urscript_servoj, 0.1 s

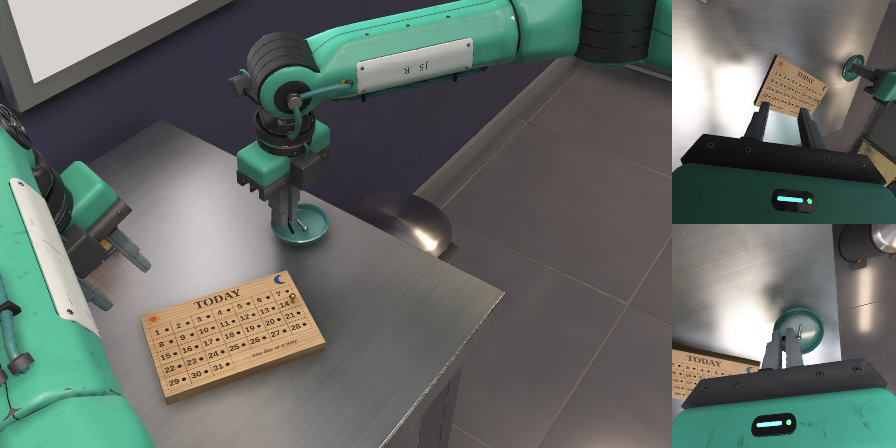R joints 84 16 -91 62 -99 83 -123, 747 -88 39, 8 -2 -100, -17 -99 1, 6. L joints 86 26 -78 56 104 -89 15, 755 167 145, -10 -39 -92, -24 -88 40, 40. Torso joints 618. Camera 314 474 669, 39 -62 -68, -85 -53 0
servoj([1.4588, 0.2745, -1.5820, 1.0868, -1.7238, 1.4424, -2.1467]) # right
rq_move(241) # right
servoj([1.4954, 0.4540, -1.3638, 0.9715, 1.8120, -1.5620, 0.2599]) # left
rq_move(162) # left
set_torso([0.618])

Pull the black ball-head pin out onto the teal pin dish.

servoj([1.4516, 0.2741, -1.5850, 1.0844, -1.7279, 1.4338, -2.1469]) # right
rq_move(254) # right
